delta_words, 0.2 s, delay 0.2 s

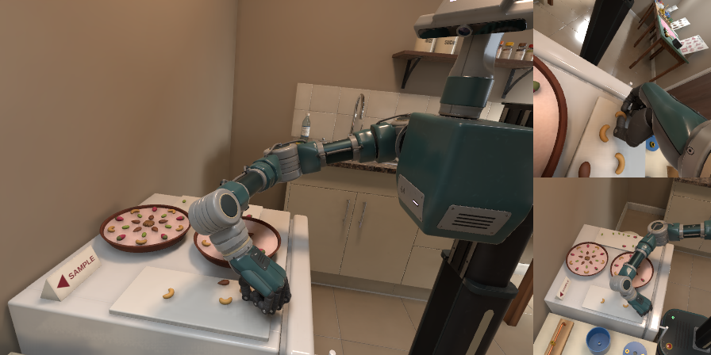R 33 423 427, 0 100 1, 97 0 -26, 3, tips 17 33 106, 19 60 108, 6 44 74, -10 41 65, -21 38 59. Base. Camera 432, 3 33 94, 100 -9 0

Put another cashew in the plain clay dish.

R right 0 close 3t500503500i501492499m500500499r500500500l501500499 B500500500
